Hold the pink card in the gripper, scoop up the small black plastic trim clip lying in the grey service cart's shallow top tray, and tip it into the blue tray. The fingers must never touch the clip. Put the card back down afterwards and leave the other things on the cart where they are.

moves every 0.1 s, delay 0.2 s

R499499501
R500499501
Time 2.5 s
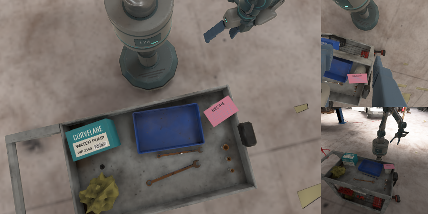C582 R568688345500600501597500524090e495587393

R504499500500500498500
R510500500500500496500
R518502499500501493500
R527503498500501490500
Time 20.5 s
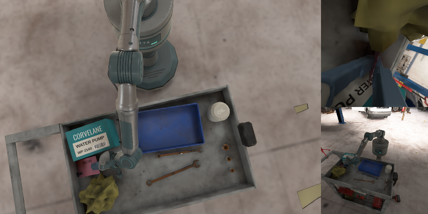C582 R420756211422558476445419483002e473664306

R494478500500499497500
R497475501
R502480502
R505483501
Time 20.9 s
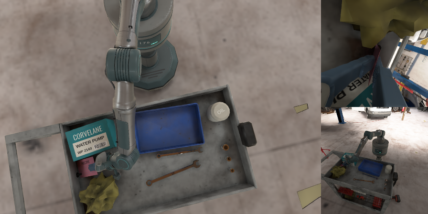C582 R418748211424560475442420482002e472659308

R506485502
R510490505
R515496507
R519503508500499500500
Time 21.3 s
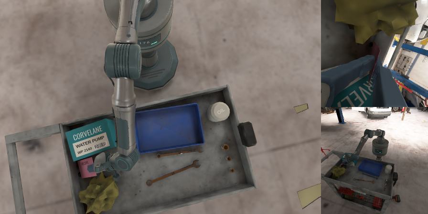C582 R421744211424560475442420482002e473654309

R520509508
R519515508501499500500
R516520507
R512522506500499500500
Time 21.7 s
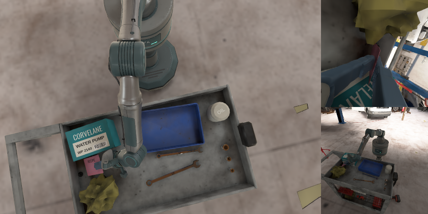C582 R429748214424560475443420481002e477654309

R509520505
R506511504
hold
hold
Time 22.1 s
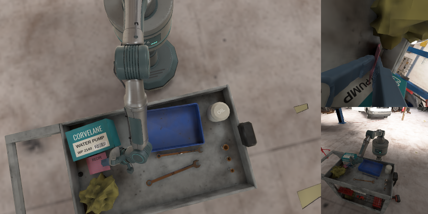C582 R433756216424560474443420480002e479658308

hold
R488499497500500501500
R475499493500501501500
R469499490500503500500
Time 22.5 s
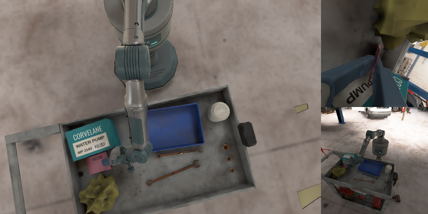C582 R431756215424560474443420480002e478658308

R471498489500503500500
R483498494
R495498499499501501500
hold
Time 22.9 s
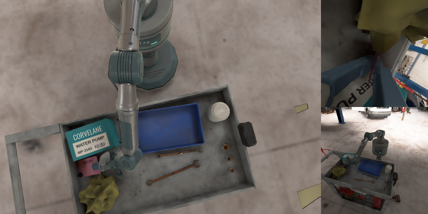C582 R420756210424561478442420482002e472665306

R501499502500500500500
hold
hold
R500497501499500502500
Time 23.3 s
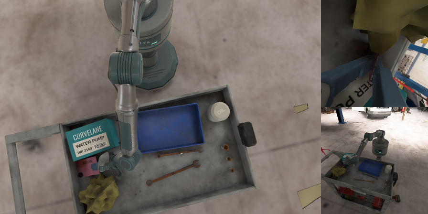C582 R420756210423560478443420482002e473666306

R500496501498501504500
R500494501496501506500
R499492501495502508500
R499491501494503509500
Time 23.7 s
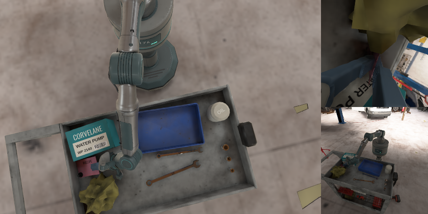C582 R419755210420556477446417485002e474666306

R500492501493503510500
R502491501494502511500
R504491501495502512500
R504490501496502512500
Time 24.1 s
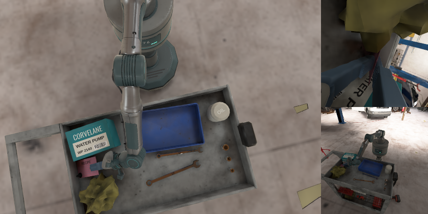C582 R419752210412542476458409495002e476671305

R504489502497501512500
R505487502497501511500
R505486502497501511500
R504486502498501510500
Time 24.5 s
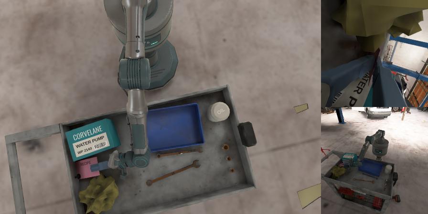C582 R421748210406525476474403500002e479677304

R503485502498501510500
R503484501498500509500
R503483500499500509500
R503482501499501509500
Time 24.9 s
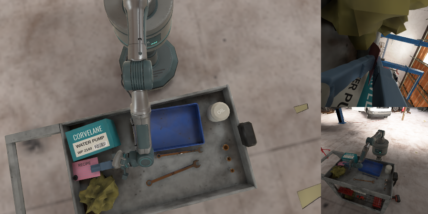C582 R422742210403509476490401503002e481681304

R502484501499501509500
R502487501499500507500
R501490501500500504500
R501494501500500502500
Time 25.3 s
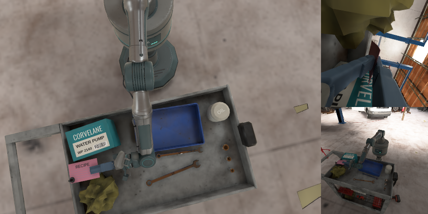C582 R423736209403498477501400504002e482684304

hold
R501498502
hold
hold
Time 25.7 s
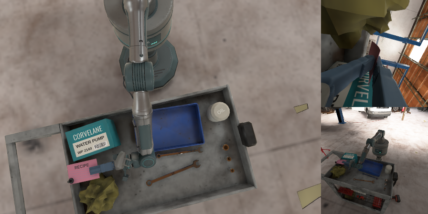C582 R423736209403497477502400504002e482684304

hold
R504497502
R508495503
R515491505499500501500
R522489508
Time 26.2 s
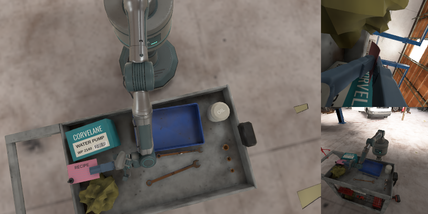C582 R424735209403497477502400504002e483683304

R531487510500500502500
R539487510500500502500
R543489512499500502500
R545491514
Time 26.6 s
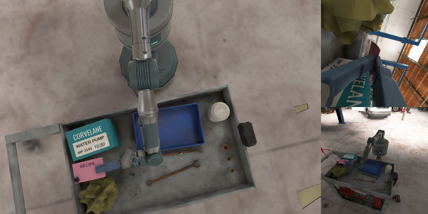C582 R437730213403495476504400505002e490677305

R546493516500499501500
R546495517500498501500
R545495518500497500500
R545496520500496500500
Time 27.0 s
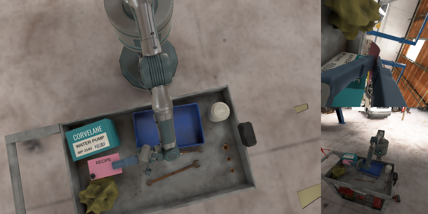C582 R454728218404493474506400505002e501672308

R544496523500495499500
R542497526500494499500
R539497529501493498500
R537497532502492498500
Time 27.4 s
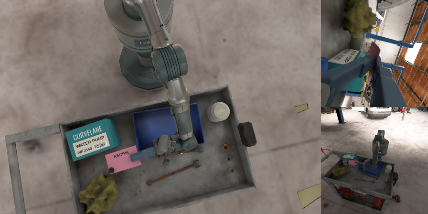C582 R473727226406494467505400505002e512663313

R536497534503492497500
R534497535503493496500
R531498533504494495500
R528501531504495495500
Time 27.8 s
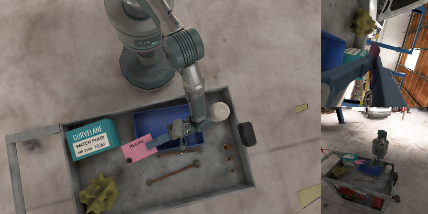C582 R490726240411498455501400503002e522650322

R524505528504496494500
R520510524504497494500
R515515518504498494500
R511520513504499494500
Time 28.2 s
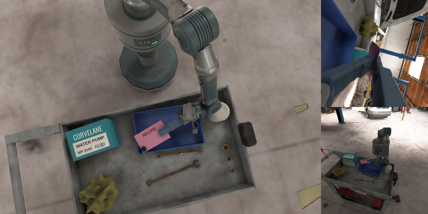C582 R501727253415507449494400497002e529642330

R507523510504500493500
R504524507505500492500
R501523504505499491500
R499521502506499490500
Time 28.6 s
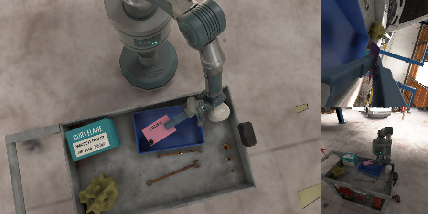C582 R506737258416518448485402491002e531643331

R497517500507500489500
R496513498507500488500
R496507499508500487500
R497501499508500487500
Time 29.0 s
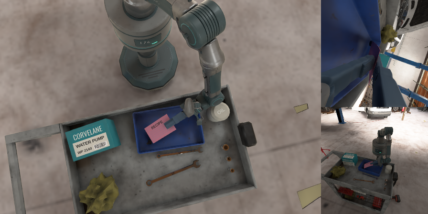C582 R506746259420534450471406482002e529641331

R497496500507500488500
R498494500506500490500
R499494500504500493500
R499495501503500496500
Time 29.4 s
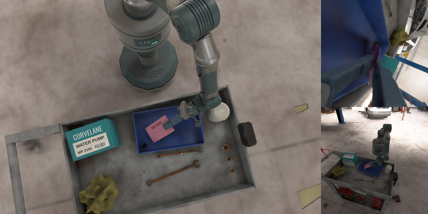C582 R506746258429555455453416471002e523632333

hold
R499498501
hold
hold
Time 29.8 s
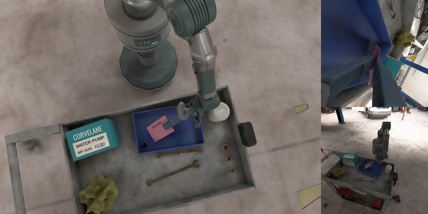C582 R505745258431559457450419469002e521630334

hold
hold
R497499500
hold
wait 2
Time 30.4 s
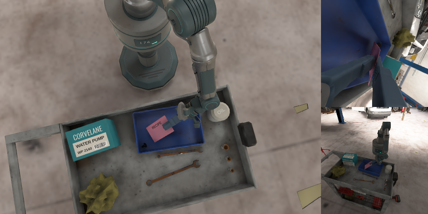C582 R505745258431558457450419469002e521630333

R504496503
R511493505499500500500
R521489507499500501500
R529486510498500502500
R538483513498500503500
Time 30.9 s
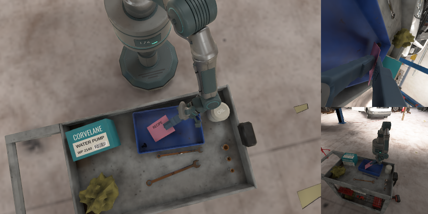C582 R508744259431558456451418470002e523629336

R543481515498500504500
R546483515498500504500
R546485515498500503500
R546488515498500503500
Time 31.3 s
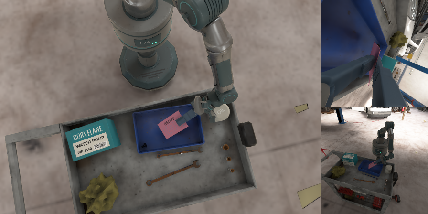C582 R526737264428553455455415472002e533630342

R546490516497499504500
R547491516497499504500
R548491516497500503500
R547491515498500503500
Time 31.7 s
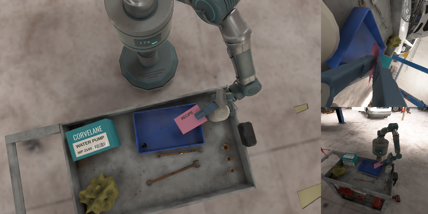C582 R546732271426548452460412474002e544636348

R547492515498499504500
R545492515497499504500
R542494515497500503500
R533498511498500502500
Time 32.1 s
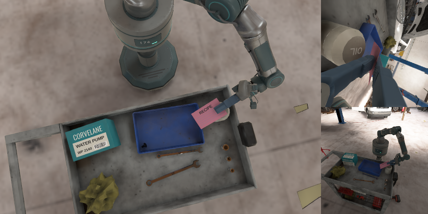C582 R568729277424542451465409477002e555647354

R523503507498499502500
R511509502
R501514500
R496515498500500500500
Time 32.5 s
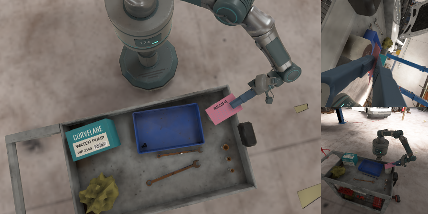C582 R581730281423538449468407480002e561657356

R495513498
R495509499
R496505500
hold
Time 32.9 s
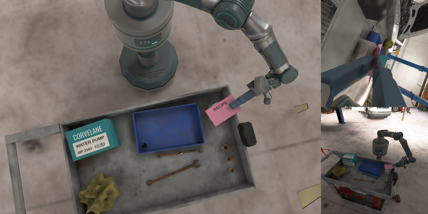C582 R581736280422537449469407480002e561661355

hold
hold
R498501500500500499516
hold
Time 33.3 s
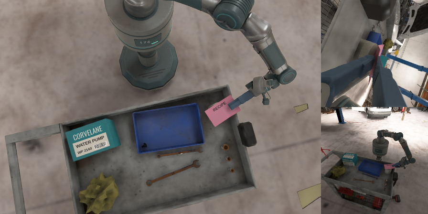C582 R580736280422537449469407480002e561662355

hold
hold
R498498501
hold
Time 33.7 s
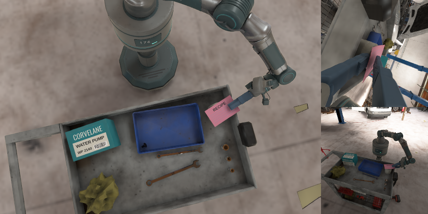C582 R580737280422537449469407480022e561662355

hold
hold
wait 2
R500498503
R504498505
